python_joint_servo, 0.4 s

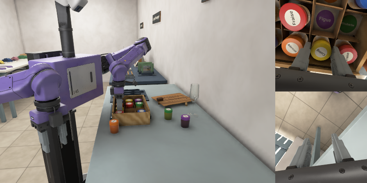R joints 104 101 91 138 -36 -127 96, 320 -360 108, 0 0 -100, 24 97 0, 46. L joints 121 39 68 141 -51 -84 -30, 287 87 56, 0 0 -100, 52 -86 0, 46. Torso joints 695. Base. Camera 773 -690 434, -42 86 -30, 90 43 -1
right.servo_j([1.814, 1.767, 1.580, 2.408, -0.627, -2.219, 1.683])
right.gripper.move(0.046)
left.servo_j([2.111, 0.681, 1.180, 2.454, -0.895, -1.468, -0.529])
left.gripper.move(0.046)
torso.move(0.695)
base.move(0.000, 0.000, 0.000)

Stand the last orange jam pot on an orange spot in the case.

left.servo_j([2.215, 0.704, 1.245, 2.433, -0.706, -1.537, -0.561])
